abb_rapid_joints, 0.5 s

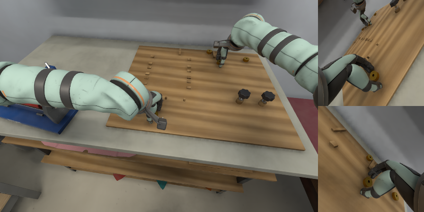R joints 97 47 -72 47 89 -66 52, 783 -266 23, 0 0 -100, 99 -13 -1, 40, tips 12 13 104, 18 66 105, 3 66 106. L joints 101 50 -78 122 79 -87 104, 502 14 23, 0 -1 -100, -93 38 0, 41, tips 13 -13 105, 18 -66 106, 4 -66 105. Torso joints 125. Base. Head 0 34. Camera 234 0 401, 62 0 -78, 0 -100 0
T_ROB_R: MoveAbsJ [96.8,46.7,-71.7,46.8,88.5,-66.0,52.3], vmax, fine, tool0;
T_ROB_R: g_MoveTo 40.2;
T_ROB_R: Set_thumb [12.3,13.0,104.4];
T_ROB_R: Set_index [17.9,65.6,105.3];
T_ROB_R: Set_middle [3.3,65.9,105.5];
T_ROB_L: MoveAbsJ [101.1,50.0,-78.4,121.6,78.6,-86.8,104.4], vmax, fine, tool0;
T_ROB_L: g_MoveTo 40.5;
T_ROB_L: Set_thumb [12.9,-12.7,104.7];
T_ROB_L: Set_index [17.8,-65.9,105.6];
T_ROB_L: Set_middle [3.6,-65.8,105.3];
Set_torso [125.4];
Set_base [0.0,0.0,0.0];
Set_head [0.0,34.4];

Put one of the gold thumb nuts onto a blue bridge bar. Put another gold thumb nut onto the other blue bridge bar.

T_ROB_R: g_MoveTo 24.5;
T_ROB_R: Set_thumb [12.4,20.2,104.4];
T_ROB_R: Set_index [17.9,56.5,105.4];
T_ROB_R: Set_middle [3.3,56.5,105.6];
T_ROB_L: g_MoveTo 23.6;
T_ROB_L: Set_thumb [13.0,-21.1,104.8];
T_ROB_L: Set_index [17.8,-55.0,105.7];
T_ROB_L: Set_middle [3.7,-56.9,105.3];
Set_base [0.0,-0.1,0.0];
